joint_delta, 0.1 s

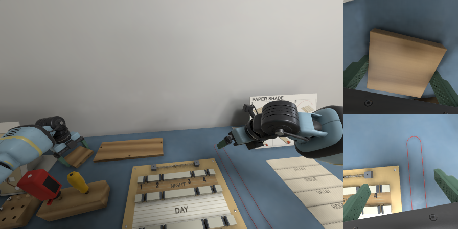R joints 92 68 -67 130 -109 85 52, 449 -290 183, 42 5 -91, 14 -99 0, 110. L joints 84 40 -59 44 -106 90 64, 586 453 15, -6 -12 -99, 90 -43 0, 99. Torso joints 470. Base. Camera 159 -9 546, 82 -8 -57, -10 -99 0

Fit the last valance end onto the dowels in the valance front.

R500501500501500500500500 L509507501516502514510486 B500500500
